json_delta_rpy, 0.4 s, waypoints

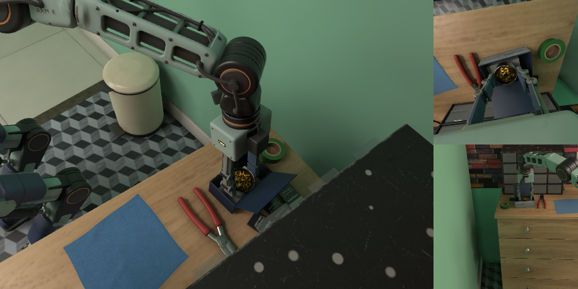R 420 -618 60, 0 -20 -98, 100 -1 0, 57. Camera 143 -766 661, 41 34 -84, 72 -69 7

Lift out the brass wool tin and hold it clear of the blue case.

{"arm": {"position": {"x": -0.2, "y": 7.4, "z": 76.4}, "rotation": {"roll": -0.1, "pitch": 0.0, "yaw": 0.0}, "grip": 0.37}}
